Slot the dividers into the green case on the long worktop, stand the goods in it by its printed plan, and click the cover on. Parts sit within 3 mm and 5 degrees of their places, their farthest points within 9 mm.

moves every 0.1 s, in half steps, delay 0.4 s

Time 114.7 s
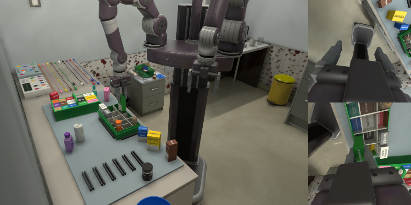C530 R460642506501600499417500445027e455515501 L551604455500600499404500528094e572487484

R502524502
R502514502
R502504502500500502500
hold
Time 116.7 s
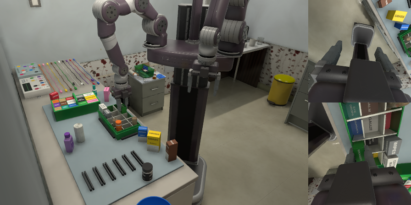C530 R460658506500600500417500445027e451531497 L551604455500600499404500528094e572487484

R502472502
R500452504
R493428516500504500500
R484416531500510500500
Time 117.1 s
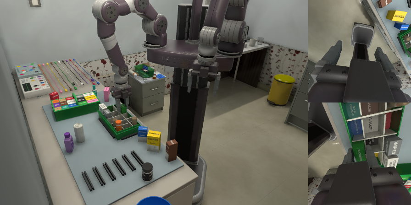C530 R460658506500600500417500445036e451531497 L551604455500600499404500528094e572487484

R470432558500518500500
R454462581500524500500
R443492602502532498500
R434512614502538498500
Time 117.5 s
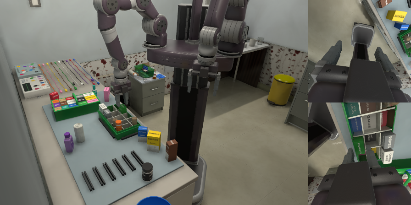C530 R460648507500600500416499446036e452522500 L551604455500600499404500528094e572487484

R432522620502542500500
R434524620502542502500
R436522618502540502500
R438520610502534502500
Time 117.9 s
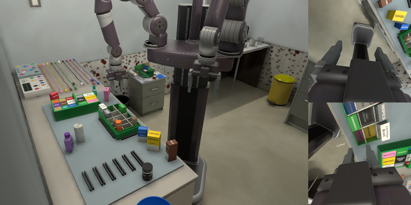C530 R451639522500600499408500460036e446512520 L552604455500600499404500528094e572487484

R452516587502524500500
R466512558502516500500
R482504529
hold
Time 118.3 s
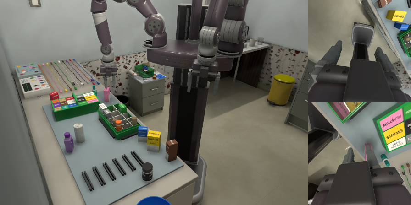C530 R437644546500600499401500488036e438517546 L551604455500600499404500528094e572487484

hold
R500498500
R500502500
R500512500
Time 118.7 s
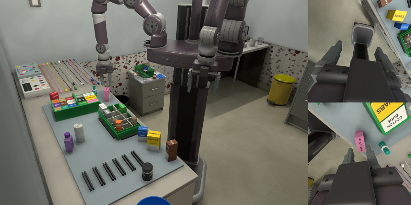C530 R430647560501600500400501501036e437520557 L551604455500600499404500528094e572487484

R502526498
R502542498500498502500
R500552498
R502548498
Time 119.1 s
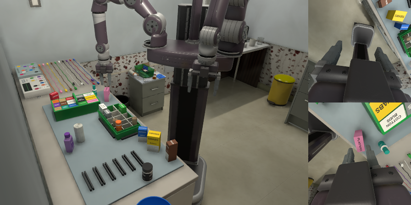C530 R430647560500600500400500501036e437520558 L551604455500600499404500528094e572487484

R502532500
R504514500
hold
R502498500
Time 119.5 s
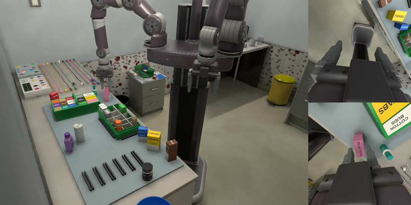C530 R430656560500600500400500500036e434528558 L551604455500600499404500528094e572487484

hold
hold
hold
R502498500500500500497
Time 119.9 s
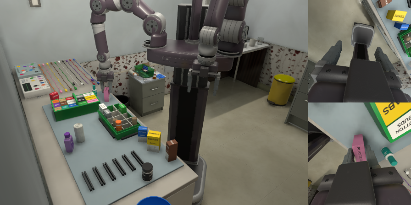C530 R430660559500600500400500500036e433533558 L551604455500600499404500528094e572487484

R502498500500500500496
hold
R502498500500500500497
hold
R502498500500500500497
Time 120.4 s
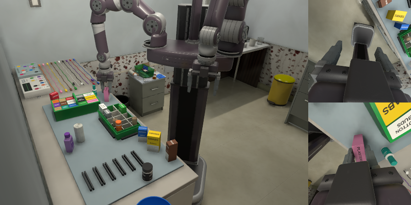C530 R430660559500600500400500500032e433533558 L551604455500600499404500528094e572487484

hold
hold
hold
hold
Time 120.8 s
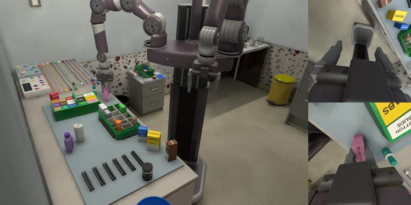C530 R430660559500600500400500500027e433533558 L551604455500600499404500528094e572487484

R502496500
R502492500
R502480500
R502464500
R507440492500498500500
R513414481500494500500
R525410458500486500500
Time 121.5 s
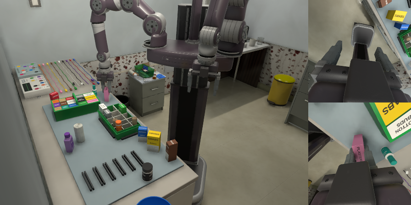C530 R430659559500600500400500500027e433532558 L551604455500600499404500528094e572487484

R541426433500474500500
R555452408500462498500
R564474392500452498500
R568486384500448498500e516486387 Le500500502
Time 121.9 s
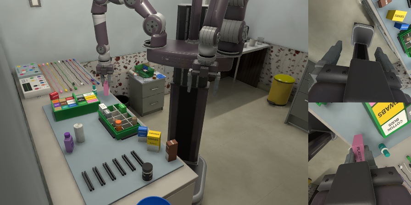C530 R431646557499600500400499497027e437521556 L551604455500600499404500528094e572487484

R568490384498448500500
R559492400498458500500
R545494429498474500500
R531496460498486498500
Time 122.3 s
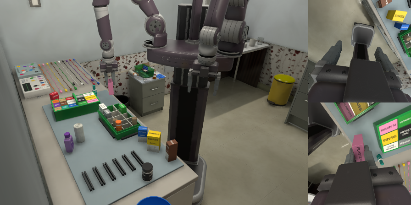C530 R441637537500600501405500469027e443509539 L551604455500600499404500528094e572487484

R515498485
R504500496
hold
hold
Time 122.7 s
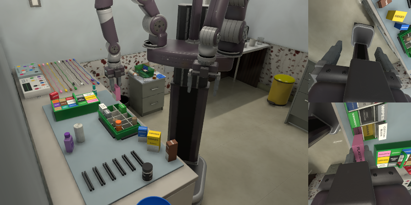C530 R452635519499600501415500447027e450508518 L551604455500600499404500528094e572487484

hold
R502512502
R502526504
R502538502
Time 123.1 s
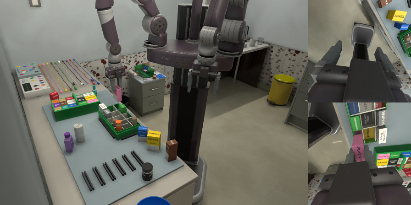C530 R452635517500600500416500445027e451508516 L551604455500600499404500528094e572487484

R500542500
R502538500
R502528502
R502522502
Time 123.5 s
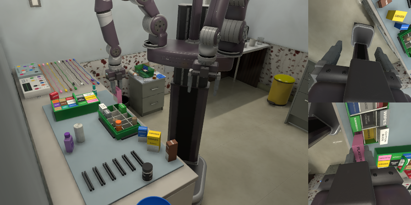C530 R452639518500600500416500445027e449511515 L551604455500600499404500528094e572487484

R502518502
R504510502
hold
hold
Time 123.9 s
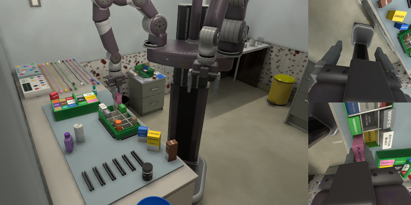C530 R452647518501600500416500445027e445519513 L551604455500600499404500528094e572487484

R502508500500500502500
R502522502
R504536502
R504542502
R502534502
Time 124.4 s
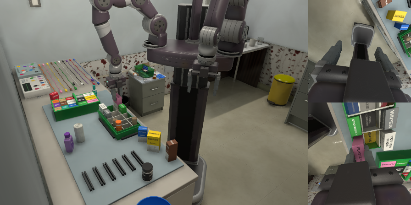C530 R452649518500600500416500445027e444522513 L551604455500600499404500528094e572487484

R502522502
R502510502
hold
hold
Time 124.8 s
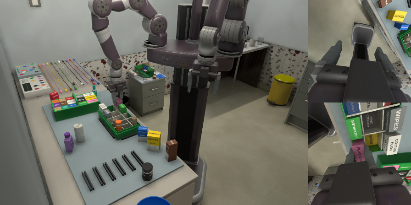C530 R452656518500600500416500445027e442530512 L551604455500600499404500528094e572487484

R502500500500498500509
hold
hold
hold
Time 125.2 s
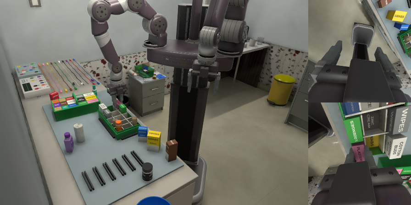C530 R452659518500600500416500445027e441533512 L551604455500600499404500528094e572487484

R502496502
R502492502
R502482502
R502468502
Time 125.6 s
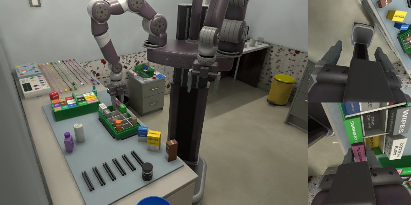C530 R452660518500600500417500444036e441533512 L551604455500600499404500528094e572487484

R497444508
R489420515
R476418534
R456438557
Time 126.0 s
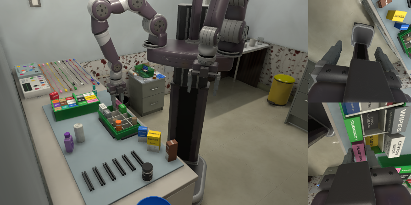C530 R452657518500600500417500445036e441532512 L551604455500600499404500528094e572487484

R439468576
R426494589
R417510596
R415516598
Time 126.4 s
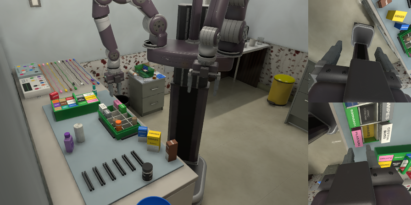C530 R448642523500600500417499445036e444517519 L551604455500600500404500528094e572487484

R417516596
R419516597
R417514598
R419514597
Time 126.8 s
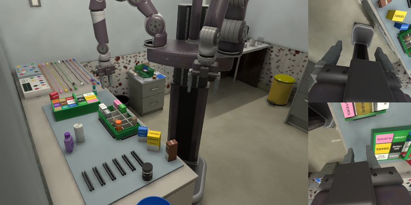C530 R433642541500600500417500445036e440514538 L551604455500600499404500528094e572487484

R434512582
R454510559
R474506534
R489500515
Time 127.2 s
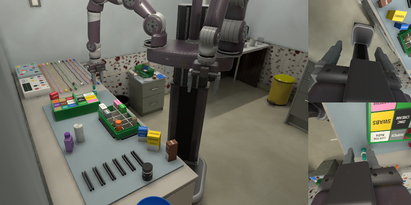C530 R416645561500600499417500445036e435519555 L551604455500600499404500528094e572487484

hold
R500498500
hold
R500506500500502500490
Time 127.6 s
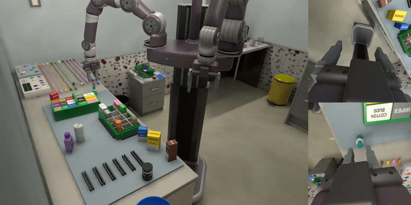C530 R407648572500600500417500445036e434525563 L551604455500600499404500528094e572487484

R502518500
R502534500
R504550500
R502552500
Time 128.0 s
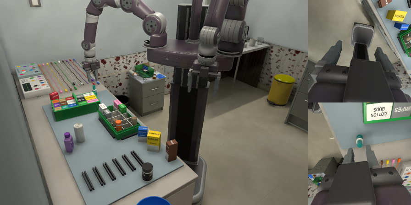C530 R407648572500600500417500445030e433525563 L551604455500600499404500528094e572487484

R502540500
R502524500
hold
hold
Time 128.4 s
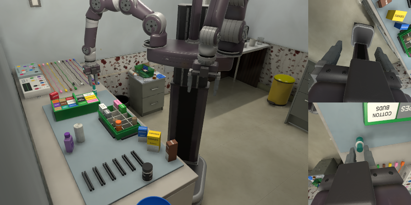C530 R407656572500600500416500445026e432532564 L551604455500600499404500528094e572487484

hold
hold
R502498500500500500497
R502498500500500500496
